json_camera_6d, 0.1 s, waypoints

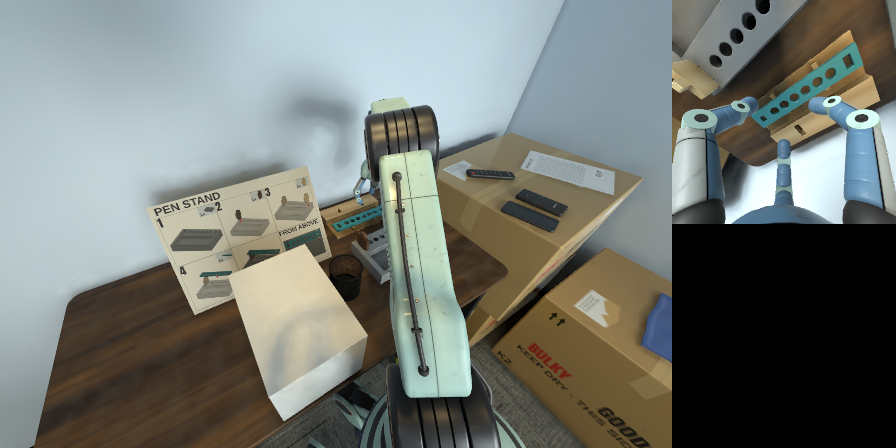R 123 -91 870, 0 73 69, -79 -42 44, 65, tips 0 -41 146, 35 20 147, -35 20 147. Base. Head -58 42. Camera 1384, 0 -74 -67
{"arm": {"position": [0.123, -0.091, 0.870], "rotation": [-0.610, 0.543, -0.577, -0.792, -0.418, 0.444], "gripper": 0.065, "thumb": [0.000, -0.041, 0.146], "index": [0.035, 0.020, 0.147], "middle": [-0.035, 0.020, 0.147]}, "base": [0.000, 0.000, 0.000], "head": [-1.010, 0.732]}

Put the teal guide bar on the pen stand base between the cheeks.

{"arm": {"position": [0.102, -0.096, 0.878], "rotation": [-0.778, 0.424, -0.464, -0.628, -0.522, 0.577], "gripper": 0.066, "thumb": [0.000, -0.042, 0.146], "index": [0.035, 0.021, 0.147], "middle": [-0.035, 0.021, 0.146]}, "base": [-0.001, 0.000, 0.001], "head": [-0.995, 0.734]}
